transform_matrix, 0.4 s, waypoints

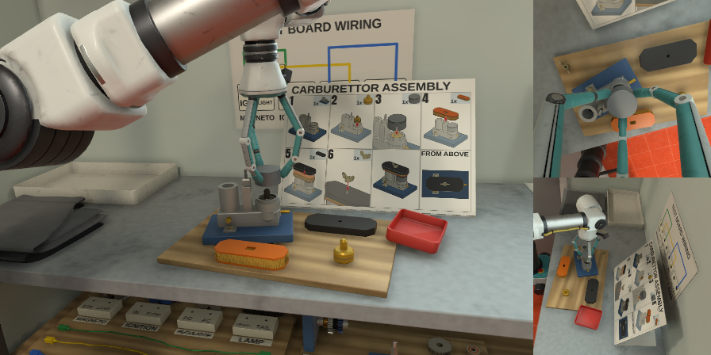R 426 -375 134, 0 0 -100, -79 -62 0, 43, tips 0 -27 199, 24 13 199, -25 16 199. Base. Camera -323 -539 370, 93 21 -31, 20 -98 -6
matrix: 0.618 -0.786 0.003 0.426 -0.786 -0.618 0.001 -0.375 0.001 -0.003 -1.000 0.134; gripper: 0.043; thumb: 0.000 -0.027 0.199; index: 0.024 0.013 0.199; middle: -0.025 0.016 0.199
base: 0.000 0.000 0.000

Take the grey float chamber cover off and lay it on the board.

matrix: 0.618 -0.786 0.000 0.405 -0.786 -0.618 0.001 -0.416 -0.001 -0.001 -1.000 0.120; gripper: 0.028; thumb: 0.000 -0.002 0.191; index: -0.006 -0.002 0.188; middle: 0.006 -0.006 0.187
